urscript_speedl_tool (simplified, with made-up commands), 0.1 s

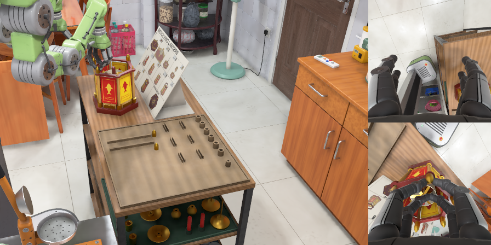R -323 809 1623, -1 100 3, -91 -2 42, 8, tips 18 -11 145, 18 13 146, -18 4 145, -18 -5 145. L -571 858 1899, 0 100 0, 99 0 12, 126, tips 18 74 147, 18 -74 147, -18 -74 147, -18 74 147. Base. Camera 1028, 2 56 83, 100 -4 0

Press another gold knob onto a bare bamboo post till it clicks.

right: speedl(in_tool([0.011, 0.003, 0.015, 0.00, 0.00, 0.00]), a=5)
right: rq_move(255)
right: set_thumb([0.000, 0.000, 0.000])
right: set_index([0.000, 0.000, 0.000])
right: set_middle([0.000, 0.000, 0.000])
right: set_ring([0.000, 0.000, 0.000])
left: speedl(in_tool([0.000, 0.000, 0.000, 0.00, 0.00, 0.00]), a=5)
left: rq_move(0)
left: set_thumb([0.000, 0.000, 0.000])
left: set_index([0.000, 0.000, 0.000])
left: set_middle([0.000, 0.000, 0.000])
left: set_ring([0.000, 0.000, 0.000])
set_base([0.000, 0.000, 0.00])
